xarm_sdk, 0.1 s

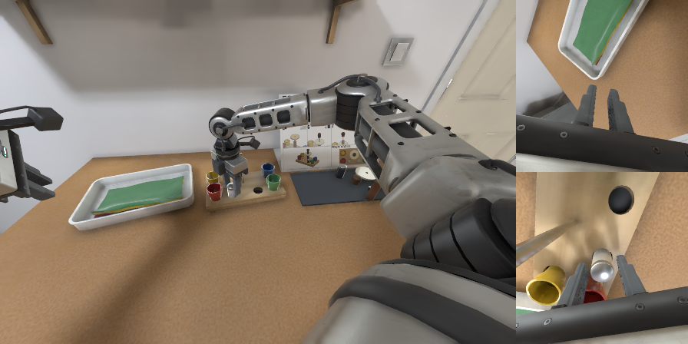R 486 -217 62, 0 0 -100, -99 -14 0, 42. L 522 135 221, 50 0 -87, -87 0 -50, 18. Base. Head -35 38. Camera 111 -50 433, 64 -46 -61, -58 -81 0
right.set_servo_cartesian([485.9, -217.0, 61.7, -179.8, -0.1, -81.9])
right.set_gripper_position(327)
left.set_servo_cartesian([521.6, 134.7, 221.1, -150.0, -0.1, -90.0])
left.set_gripper_position(140)
base.move(0.0, 0.0, 0.0)
head.move(-35.4, 37.7)

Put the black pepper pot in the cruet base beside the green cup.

right.set_servo_cartesian([485.9, -217.0, 74.7, -179.8, 0.0, -81.9])
left.set_servo_cartesian([521.5, 134.8, 221.1, -150.0, -0.1, -90.0])
base.move(0.1, 0.0, 0.0)
